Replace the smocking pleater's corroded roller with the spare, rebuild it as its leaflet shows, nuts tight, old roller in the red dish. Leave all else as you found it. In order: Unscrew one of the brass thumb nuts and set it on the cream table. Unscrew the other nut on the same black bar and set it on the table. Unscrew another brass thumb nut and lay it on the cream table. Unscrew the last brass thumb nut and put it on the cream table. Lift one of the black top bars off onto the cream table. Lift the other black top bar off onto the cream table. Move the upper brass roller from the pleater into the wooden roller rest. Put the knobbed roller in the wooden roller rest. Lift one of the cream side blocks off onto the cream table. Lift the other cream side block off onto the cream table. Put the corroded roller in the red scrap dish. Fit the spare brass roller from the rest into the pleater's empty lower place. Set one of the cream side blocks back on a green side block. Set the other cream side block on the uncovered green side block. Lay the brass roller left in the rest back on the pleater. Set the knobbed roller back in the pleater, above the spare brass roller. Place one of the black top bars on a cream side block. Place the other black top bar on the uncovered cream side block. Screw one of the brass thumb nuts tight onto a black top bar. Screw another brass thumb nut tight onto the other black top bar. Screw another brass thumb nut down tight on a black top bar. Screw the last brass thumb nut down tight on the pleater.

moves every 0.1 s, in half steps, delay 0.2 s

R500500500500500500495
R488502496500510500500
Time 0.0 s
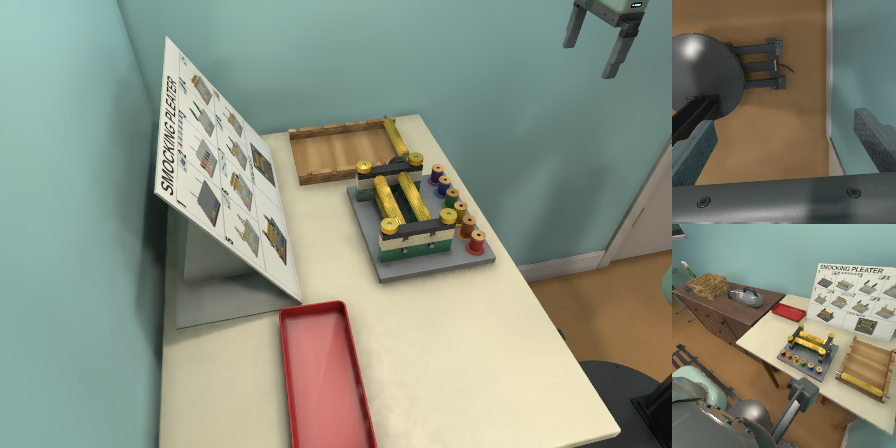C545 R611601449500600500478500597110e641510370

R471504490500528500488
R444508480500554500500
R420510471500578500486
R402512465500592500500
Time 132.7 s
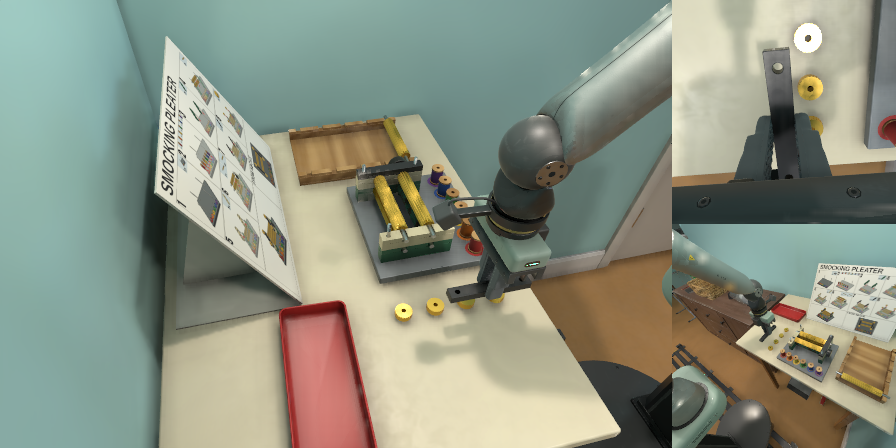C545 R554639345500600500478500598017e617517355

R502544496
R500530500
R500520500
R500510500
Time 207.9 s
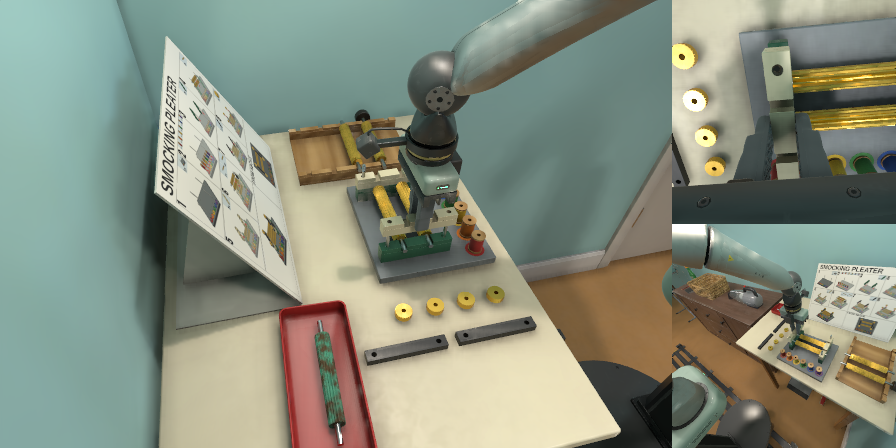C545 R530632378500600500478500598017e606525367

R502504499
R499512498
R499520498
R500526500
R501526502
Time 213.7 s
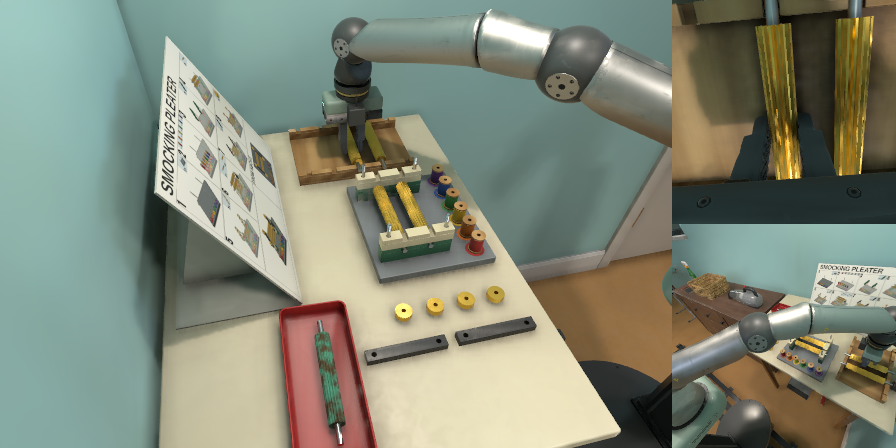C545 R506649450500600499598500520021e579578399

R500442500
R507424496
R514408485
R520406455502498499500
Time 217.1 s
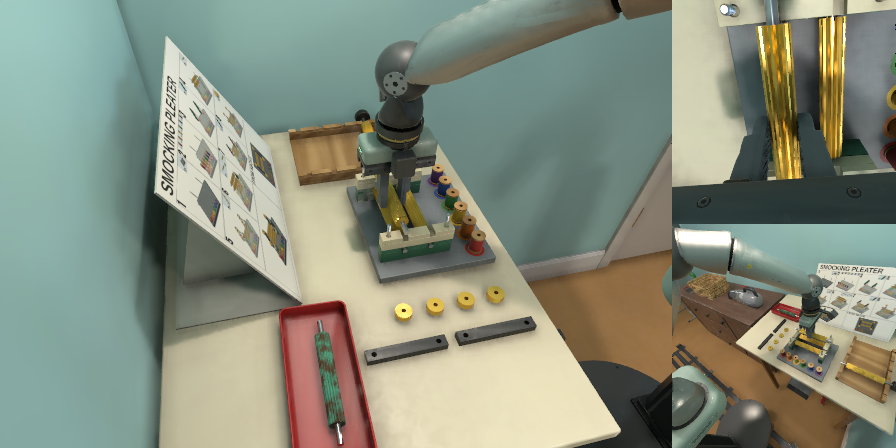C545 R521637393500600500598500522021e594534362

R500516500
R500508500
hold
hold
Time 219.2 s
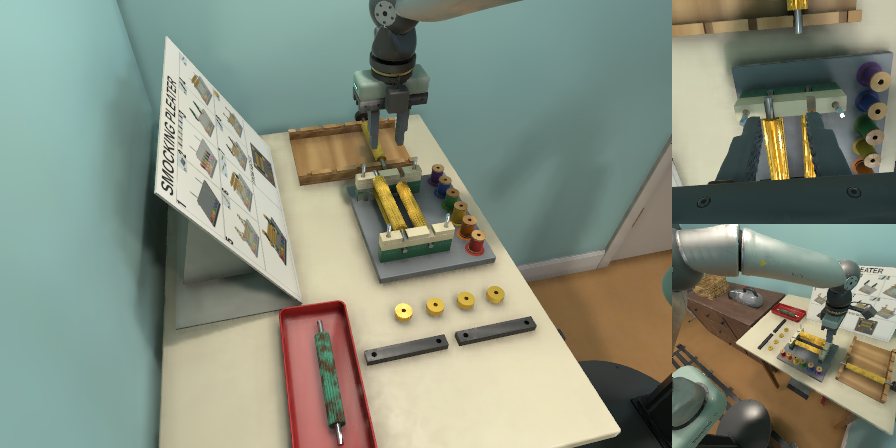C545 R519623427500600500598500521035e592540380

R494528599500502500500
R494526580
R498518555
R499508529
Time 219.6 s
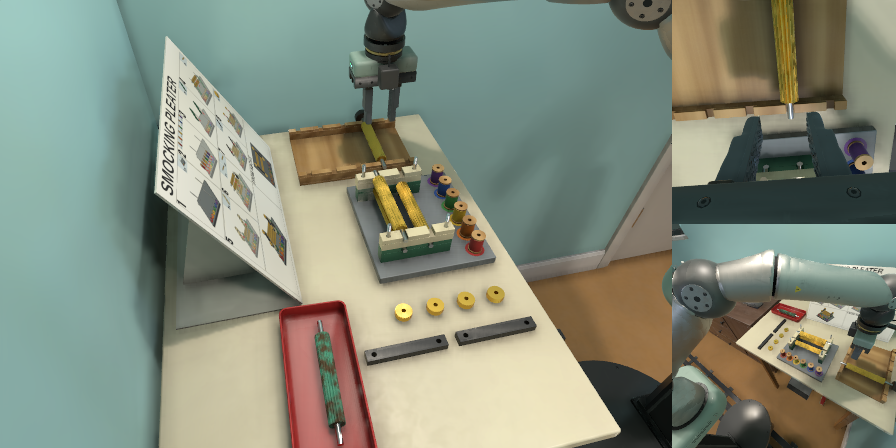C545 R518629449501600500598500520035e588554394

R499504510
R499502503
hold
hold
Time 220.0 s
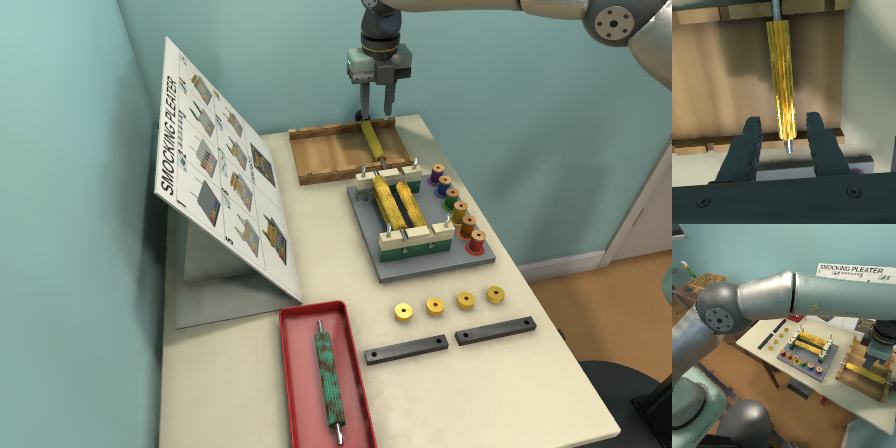C545 R518630453500600500598500520035e587557396

R500518500
R500538500
R500554500
R500560500
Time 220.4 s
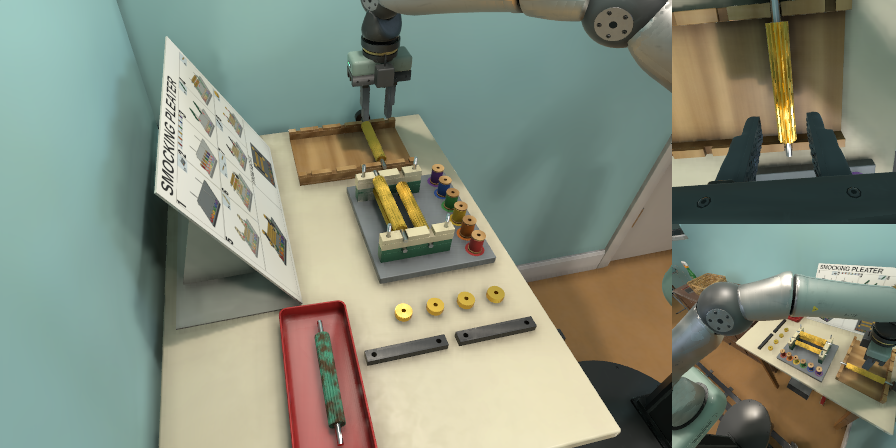C545 R518634453500600500598500520035e587558397

R500560500
R499552503
R499538503
R500524500500500500493
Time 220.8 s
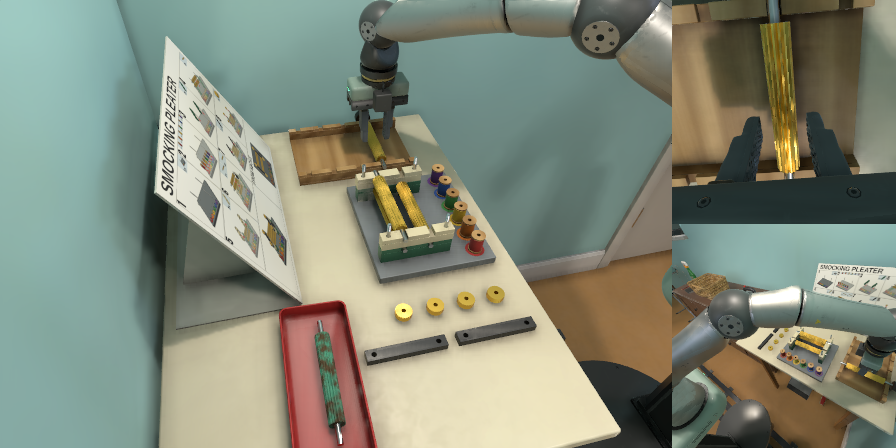C545 R518647453500600500598500520035e585562398

R500512500
R500504500500500500472
hold
hold
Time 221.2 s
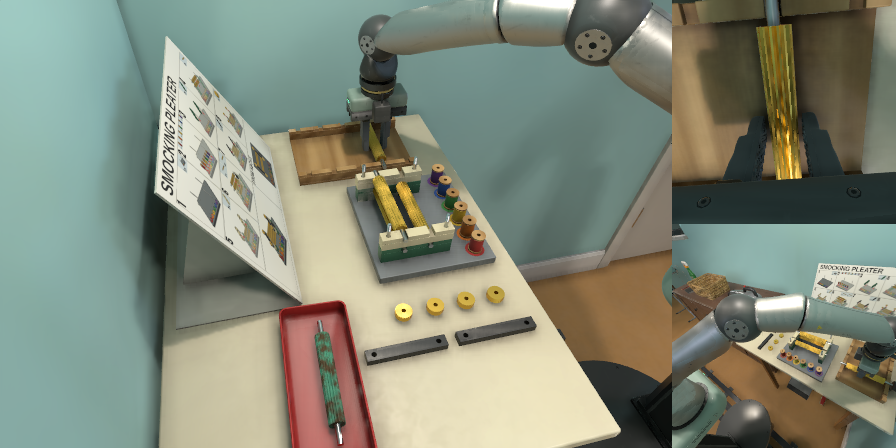C545 R518650453500600500598500520021e584564398

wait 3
R500488500
R500474500
R500456500501500502500
R500442500
R501422497
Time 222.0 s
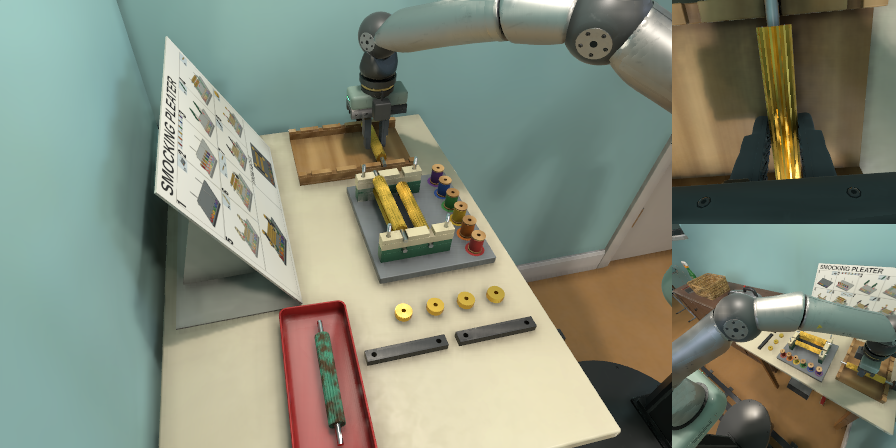C545 R518647453500600499598500520021e585562398

R501406490
R510404462
R518418429502498499500
R524448400
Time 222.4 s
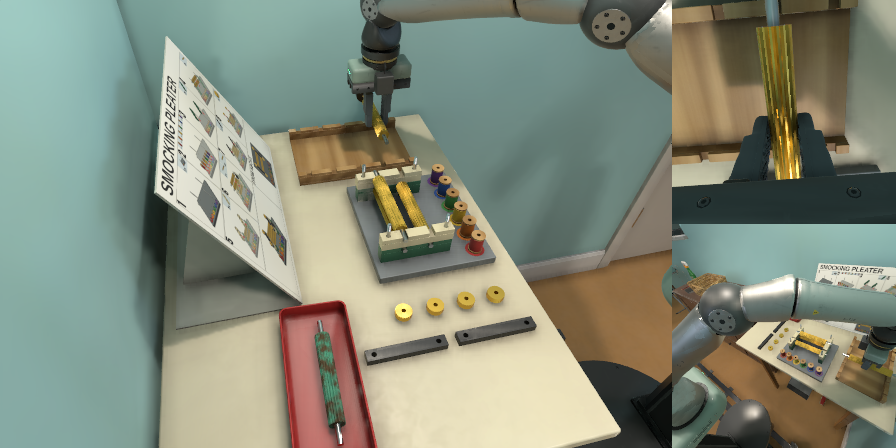C545 R519628449500600500598500520021e589552394

R528480383
R531496377
R530496378
R530496378500498500500
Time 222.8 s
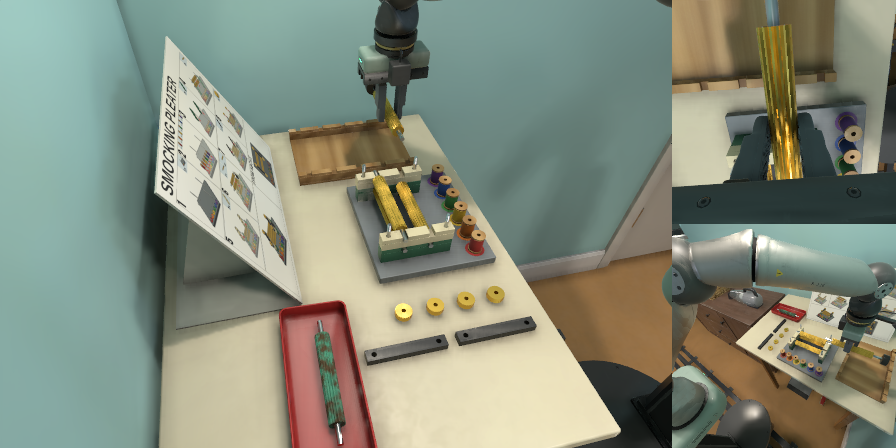C545 R525621425500600500598500521021e597534377

R528498379
R528498390
R524498407
R517496434
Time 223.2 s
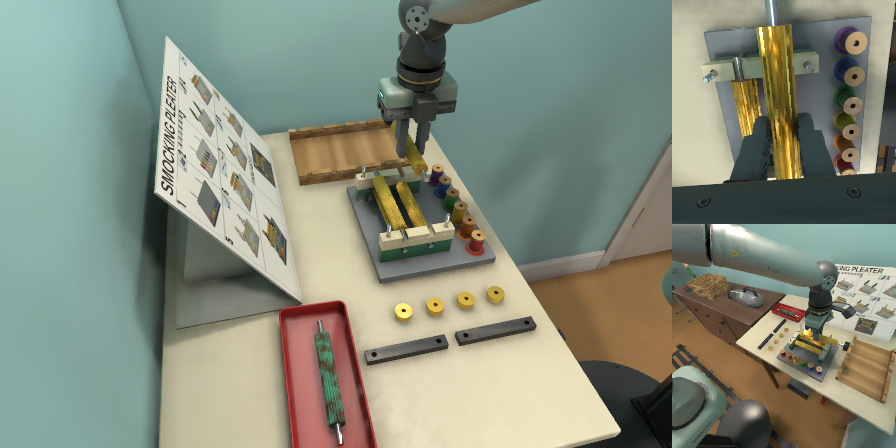C545 R531621402500600500598500522021e606524364

R509496457
R506498478
R502498487
R501498495
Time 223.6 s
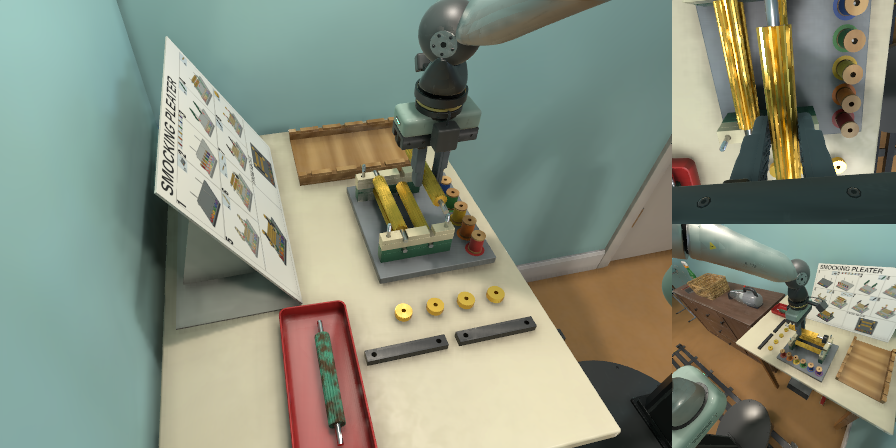C545 R534621388500600500598500522021e609521360

hold
hold
R497502511
R495506524
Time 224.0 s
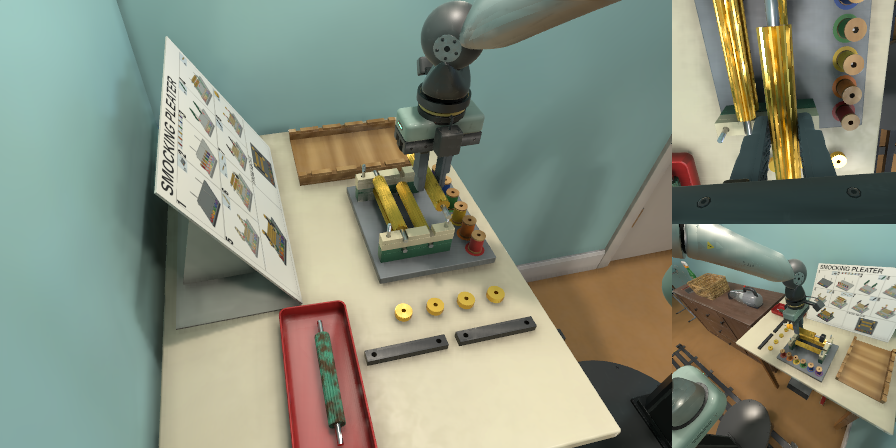C545 R534621387500600500598500522021e610521359

R493516535
R492526537
R493534527
R497534514
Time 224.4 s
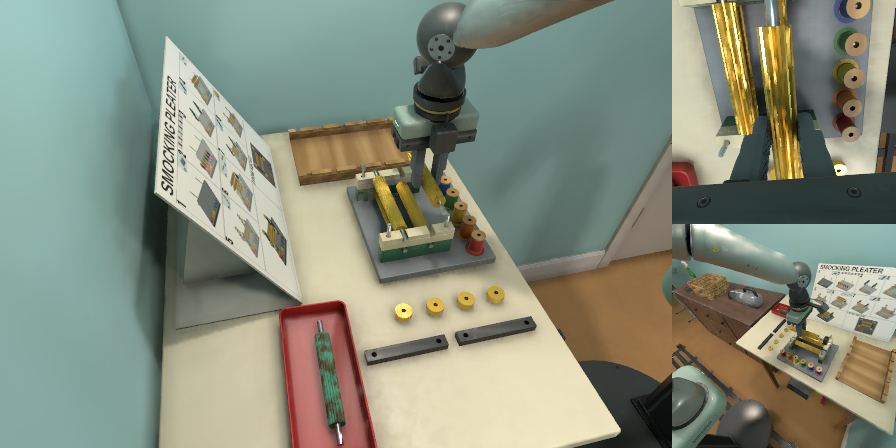C545 R533624393500600500598500522021e606524362

R499530503
R500524500
R500522500
R500522500
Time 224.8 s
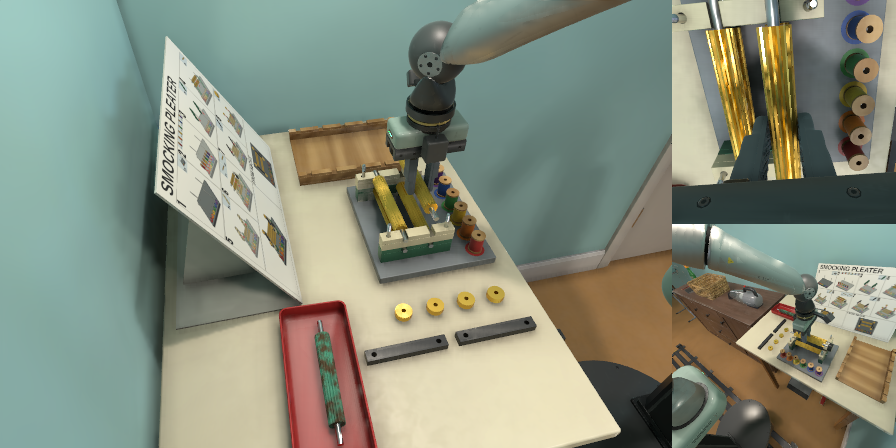C545 R532632396500600500598500522021e602527363

R500522500
R500520500
R500518500
R503516501
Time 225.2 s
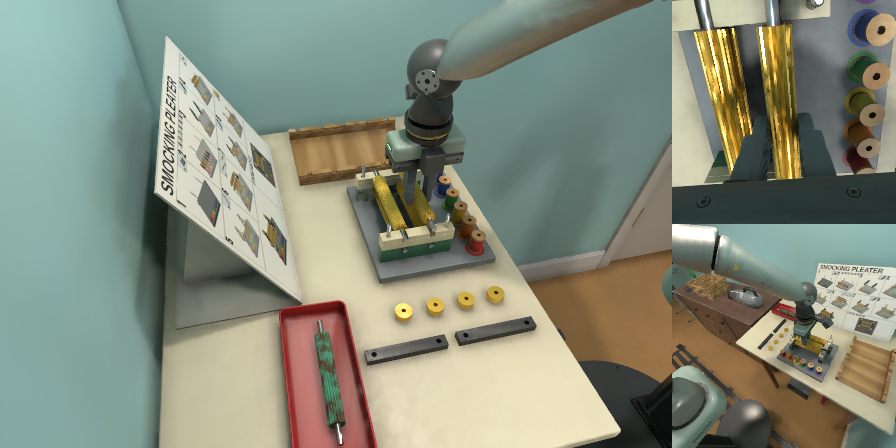C545 R532638396500600500598500522021e600528364

hold
R500500500
hold
hold
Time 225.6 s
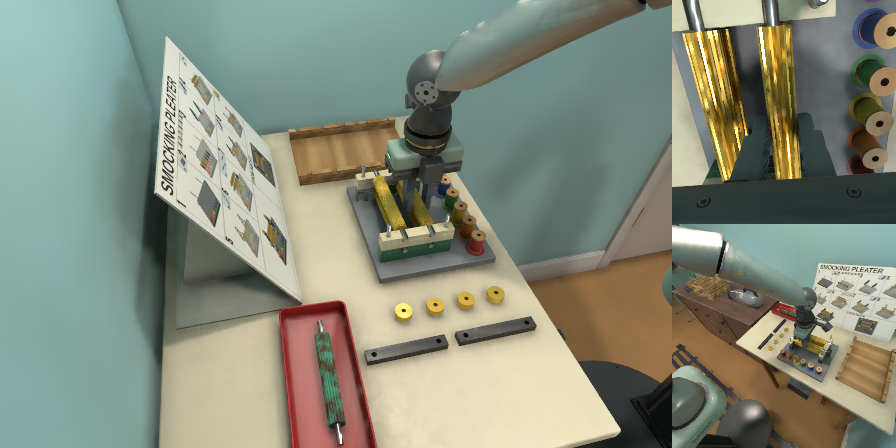C545 R532640396500600500598500522021e599529364

R500498500
hold
hold
hold
R500500500500500500514
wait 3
R500494500
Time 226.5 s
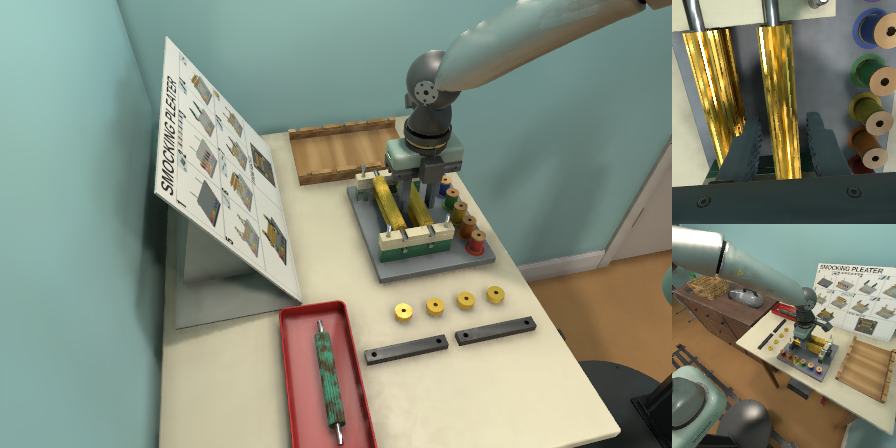C545 R532640396500600500598500522035e599529364

R500478500
R500460500
R500446500
R498440489500488500500
R494442462500458500500
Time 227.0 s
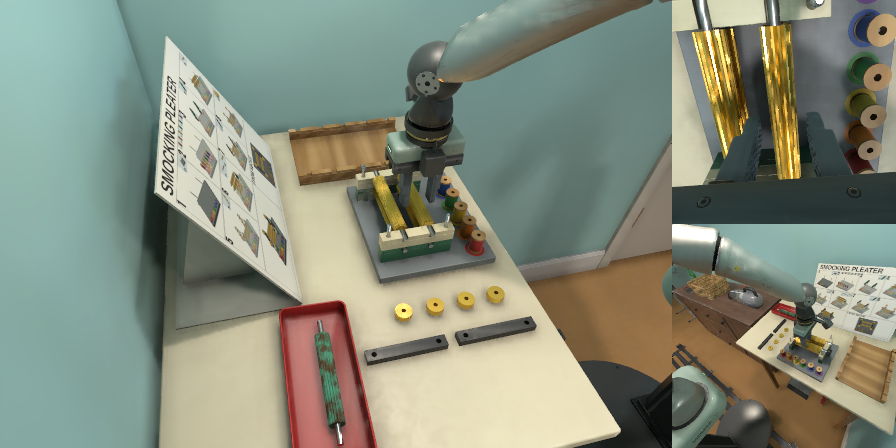C545 R532634396500600500598500522035e603526363

R489454430500432500500
R483478401500424500500
R481500381500422500500
R479516375500420500500
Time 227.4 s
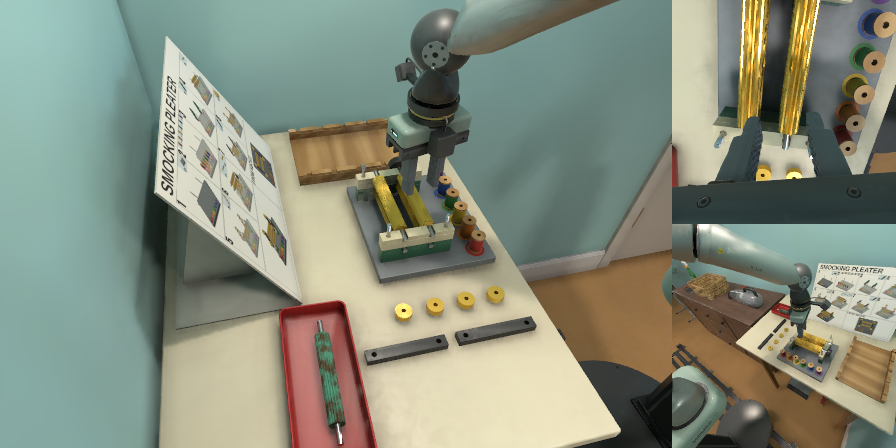C545 R530622381500600500579500561035e608523360

R478526378500418500500
R480542384500420500500
R481554390500422500500
R485558400500428500500
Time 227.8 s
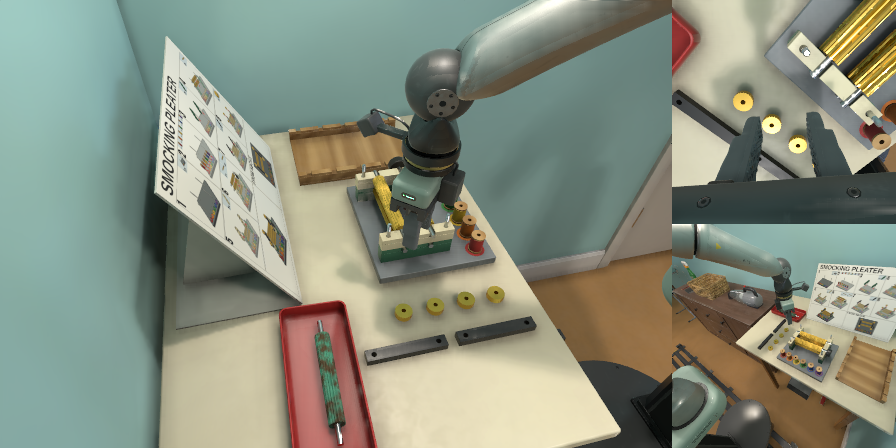C545 R526627358500600500536500593035e604525354

R488552417500440500500
R490538441500456500500
R493522465498474501500
R496510486498490501500
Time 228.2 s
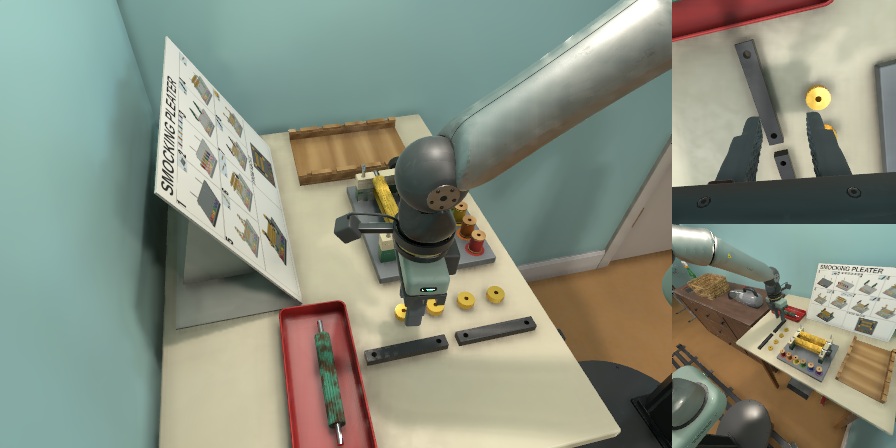C545 R522639336500600501483499599035e597531349

hold
R501500502500500500500
hold
R500506500
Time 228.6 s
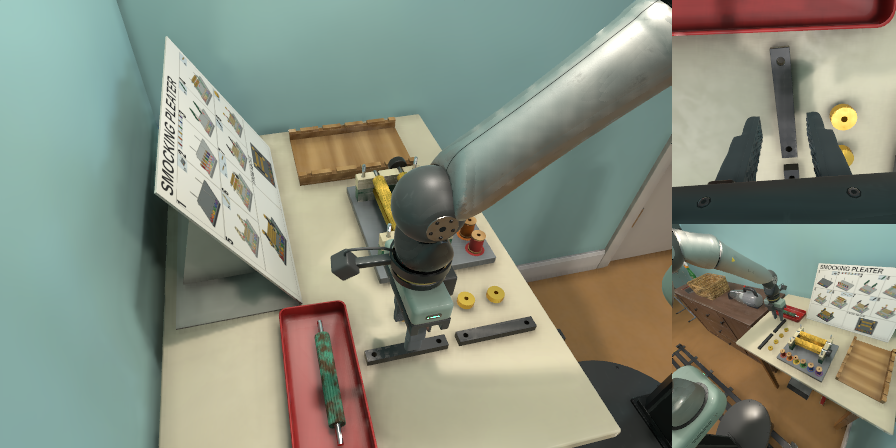C545 R522641335500600500478500598035e596532349

R500524500
R500540500
R500548500
R500544500
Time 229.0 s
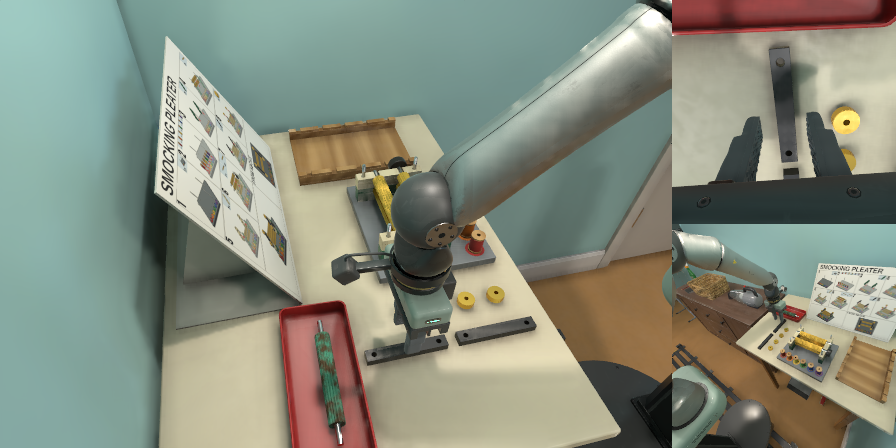C545 R522645335500600500478500598035e594533349

R500532500
R500520500500500500489
hold
hold
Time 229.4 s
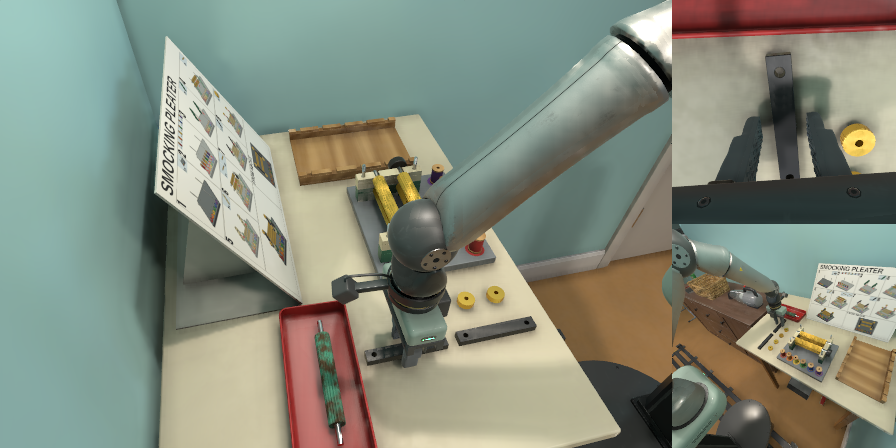C545 R522653335500600500478500598024e591537348

hold
R498500501500500500476
hold
hold
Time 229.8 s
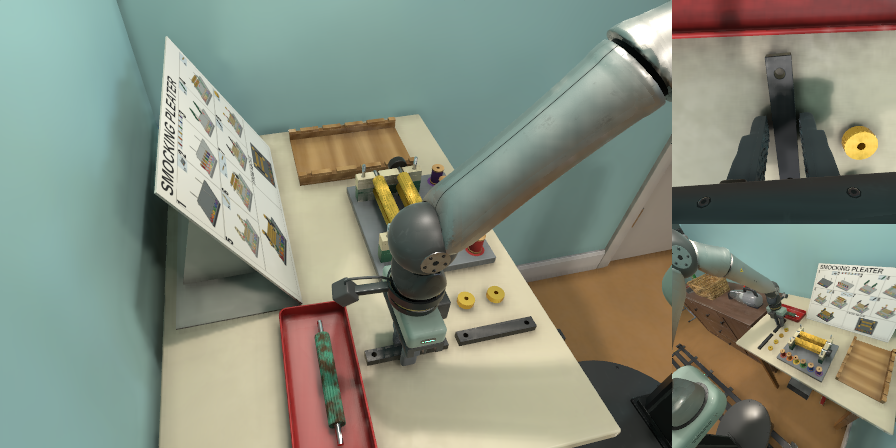C545 R522653335500600500478500598017e591537348

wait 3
R500478500
R500454504
R502436522
R502428546
